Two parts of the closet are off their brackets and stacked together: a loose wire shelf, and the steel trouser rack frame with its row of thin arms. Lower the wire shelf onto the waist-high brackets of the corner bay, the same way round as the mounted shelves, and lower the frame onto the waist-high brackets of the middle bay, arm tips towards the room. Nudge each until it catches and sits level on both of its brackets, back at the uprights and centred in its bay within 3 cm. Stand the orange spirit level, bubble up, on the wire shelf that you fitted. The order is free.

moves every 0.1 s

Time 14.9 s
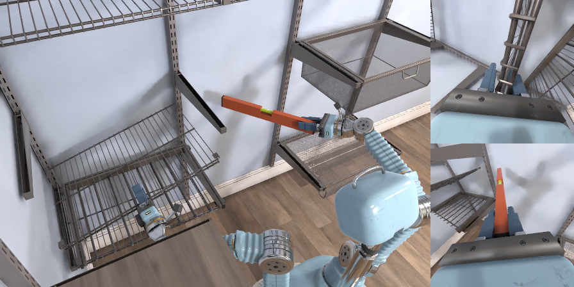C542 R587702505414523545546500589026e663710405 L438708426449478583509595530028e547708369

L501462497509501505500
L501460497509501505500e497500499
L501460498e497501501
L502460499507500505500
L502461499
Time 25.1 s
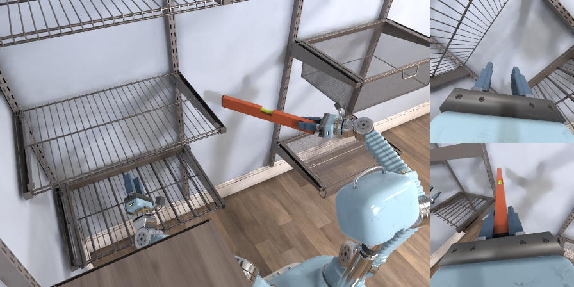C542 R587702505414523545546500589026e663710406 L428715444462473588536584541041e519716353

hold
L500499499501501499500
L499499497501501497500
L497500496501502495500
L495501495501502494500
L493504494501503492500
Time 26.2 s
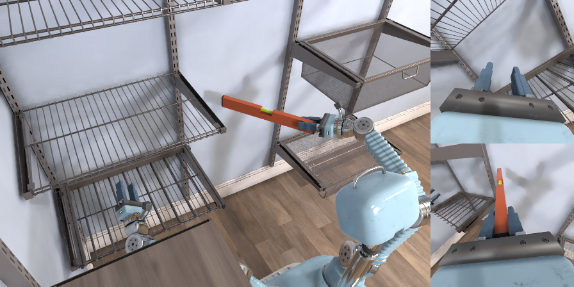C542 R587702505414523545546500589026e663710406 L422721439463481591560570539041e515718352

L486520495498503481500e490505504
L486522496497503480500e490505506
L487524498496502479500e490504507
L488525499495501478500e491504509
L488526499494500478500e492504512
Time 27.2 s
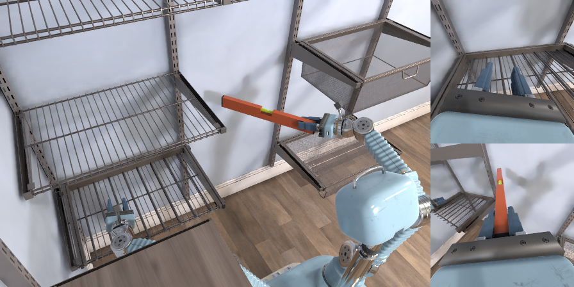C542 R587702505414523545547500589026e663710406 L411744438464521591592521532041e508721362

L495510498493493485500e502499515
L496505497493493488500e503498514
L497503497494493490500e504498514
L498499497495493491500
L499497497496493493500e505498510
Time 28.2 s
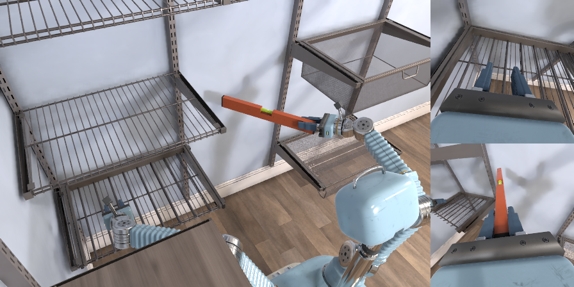C542 R587702505414523545546500589026e663710406 L408747436457545578588501547041e511720372

hold
L501498500500500500500
hold
hold
L500498499
L496499496501499499500
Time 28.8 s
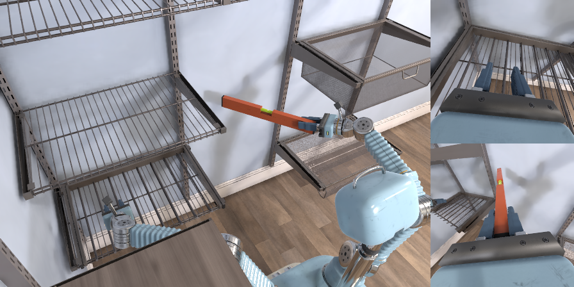C542 R587702505414523545546500589026e663710406 L408747436457545578588501548041e511720372

L488501490502496498500e494505508
L478502482503494496500e489510516
L469500476505492496500e483515522
L465498472506492497500e478520526
L465494474506493500500e475526528
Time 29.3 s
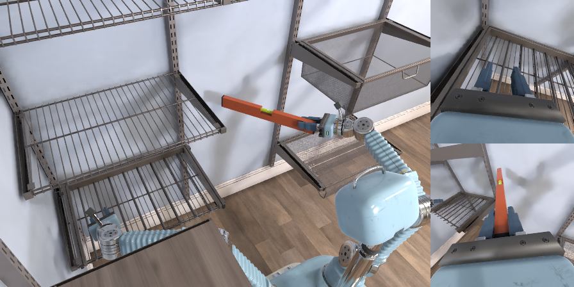C542 R587702505414523545546500589026e663710406 L395748426451542576582493557041e505725380

L469490480505495502500e473531528
L476489491503499504500e472534526
L484492502501504506500e473536523
L492498513499507506500e476535519
L499504518498509505500e478533516
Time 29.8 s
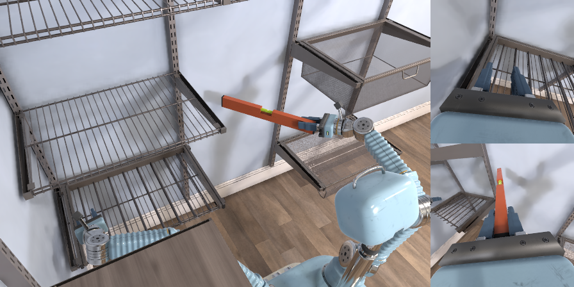C542 R587702505414523545546500589026e663710406 L386746425451538579584497554041e492741391

L503506519498509503500e484527511
L504506515498508502500e489519506
L503503509e494511503
hold
hold
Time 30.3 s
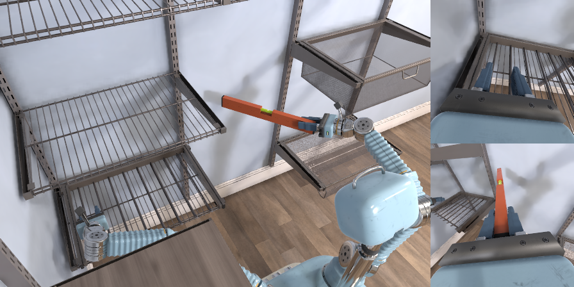C542 R587702505414523545547500589026e663710406 L387748430457539582589500546041e487749394

L501497500
hold
hold
hold
hold
L502497500
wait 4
R501497499
R501495499e499496500 Le499498502
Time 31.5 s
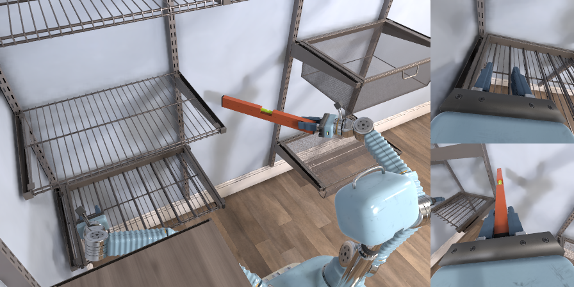C542 R587702505414523545546500589026e663710406 L387748431457539582589500546041e487749394

R501492499e499493500 L501499499
R501489500e499490501 Le501493505
R501487500e500489501 L501499500e501492505
R501485500e500487501 Le501491506
R501483500e501485501 Le501490507
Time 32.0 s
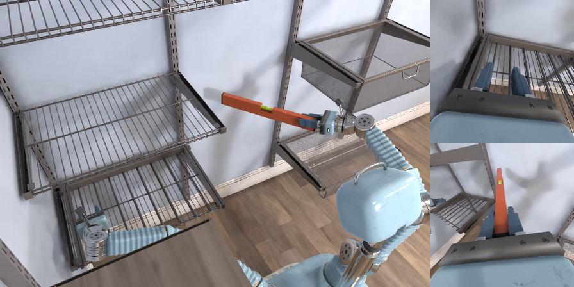C542 R587697505414523545546500589026e662706406 L387748430457539582589500546041e488746397

R501481499e501483501 Le501488508
R501479499e501481501 Le501486508
R501477499e501479501 Le500485509
R501476500e501478501 L501499500e500485509
R501475500e500477502 Le500485508
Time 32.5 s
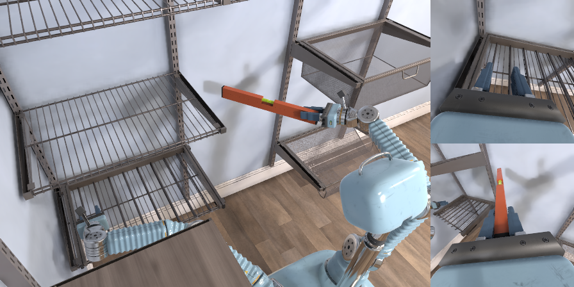C542 R587688505414523545546500589026e663697406 L387748431457539582589500546041e489739401

R501474500e500477502 Le500485507
R501473499e500477502 Le499485507
R501473499e501477502 Le499486507
R501472499e501477502 Le499486506
R501473500501500502500e500478502 Le499486506
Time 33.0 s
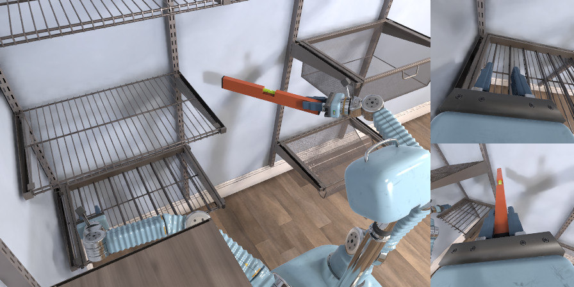C542 R587677505414523545546500589026e662686406 L387748431457539582589500546041e489731404

R501474500e500478502 Le499486505
R502475500e500478502 Le498487505
R502476499e501478501 Le498487505
R501476500e501477501 Le498487505
R501477499e501477501 Le498487504
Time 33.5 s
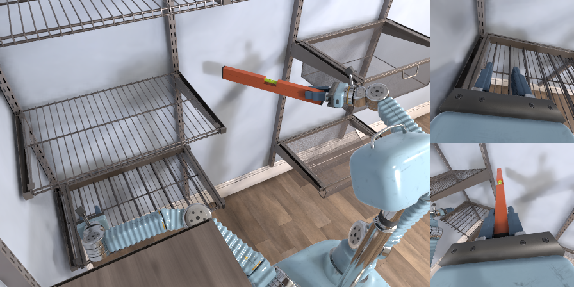C542 R587666505414523545546500589026e662675406 L387748431457539582589500546041e488724407

R501478499e500477501 Le497488504
R501480499e500478500 L501498499e497488504
R501481500e500479501 Le497489503
R501484500e501483501 Le498491503
R502486500e501487501 Le498494502
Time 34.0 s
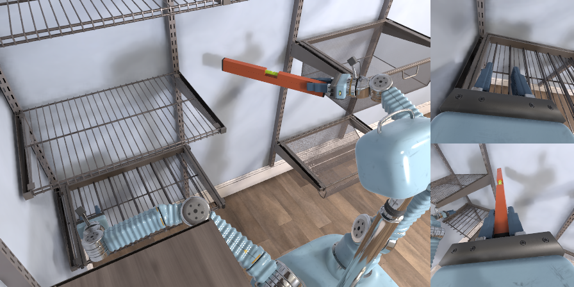C542 R587657505414523545546500589026e662665405 L387748430457539582589500546041e487719409

R501488499e501490502
R501489499e500493502
R501492499e500496502 L501497500
Re500498502
hold
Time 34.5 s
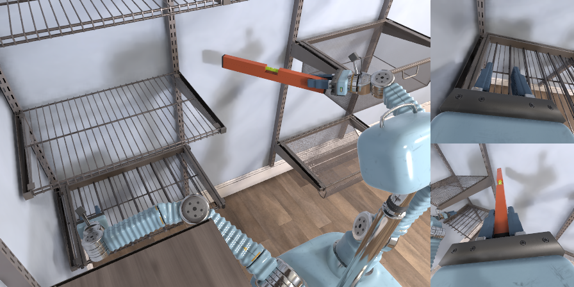C542 R587654505414523545546500589026e662662405 L387748430457539582589500546041e487717409

hold
R494497497 L498499501499500499484
R485497493 L495501502497500499500
R470496487501499502500 L490505504495500498500
R457496483 L486508506493500497500
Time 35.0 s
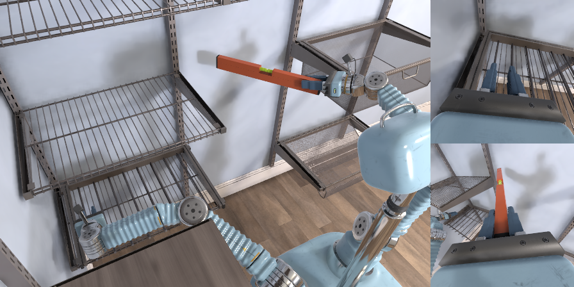C542 R579653502414522545546500589026e662662405 L384750432458544580589500546025e486719408

R448496480501498502500 L483510507492500496500
R445496479502498502500 L483510507492500496500
R444495478502498503500 L488507505494500497500
R444494477 L492503503496500498500
R444494477e477496510 L497500502
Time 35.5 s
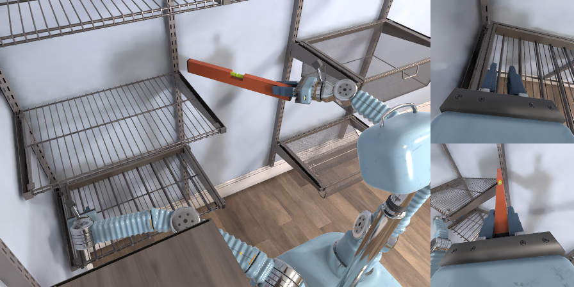C542 R552653492413521544545500589026e657661409 L377755434461554575589500546025e480724402

R444494478501499503500
R443494478
R444495478501498503500
R444496478
R445497479501498502500
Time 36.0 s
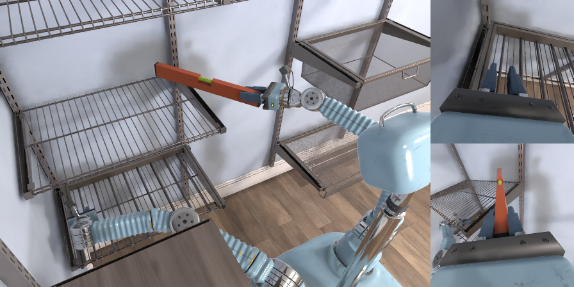C542 R524652481412519543543500590026e639660407 L377755435461554575589500546025e480725401

R445497479501498502500
R446498480501498502500
R449499482501498502500
R449499482501497502500e455514503
R450500483501495502500e458515508
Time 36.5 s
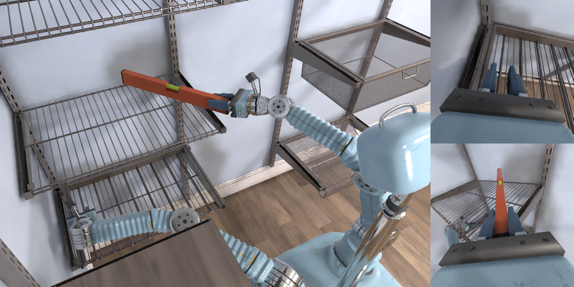C542 R497652472410518539539500592026e615665405 L377755435461554575589500546025e480724401

R452501484501495502500e458516510
R453501485501495502500e458519512
R454502485501495501500e458522514
R460505488500495501500
R468507490500496501500
